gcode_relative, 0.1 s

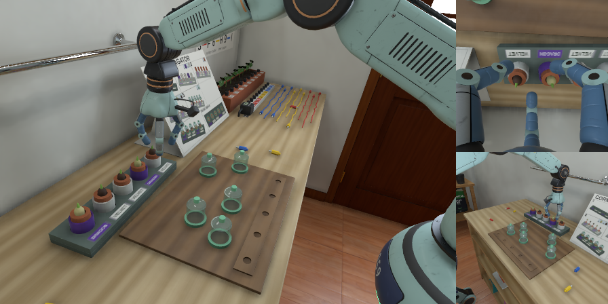R 644 -100 118, 3 -1 -100, 46 89 1, 56, tips 0 -36 146, 31 18 146, -31 18 146. Base. Camera 279 454 481, 26 -83 -49, -93 -35 11

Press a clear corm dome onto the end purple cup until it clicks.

G91 G1 X-20.3 Y12.6 Z0.5 A0.0 B0.3 C0.0 S55.8
